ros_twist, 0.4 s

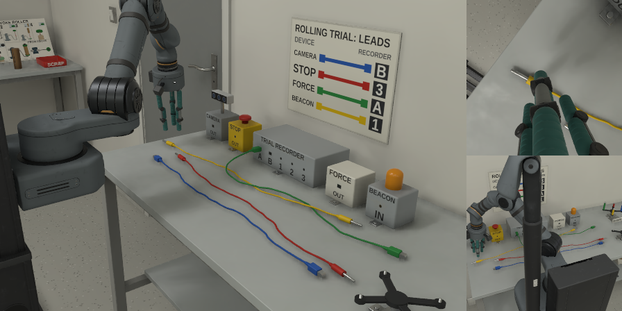R 538 308 76, 10 10 -99, 99 -14 8, 37. Base. Camera -222 -1114 604, 54 76 -37, 82 -58 0

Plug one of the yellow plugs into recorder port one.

twist: {linear: {x: -0.009, y: 0.015, z: -0.018}, angular: {x: -0.14, y: 0.21, z: 0.33}}
gripper: {position: 0.037}
cmd_vel: {linear: {x: 0.000, y: 0.000}, angular: {z: 0.000}}
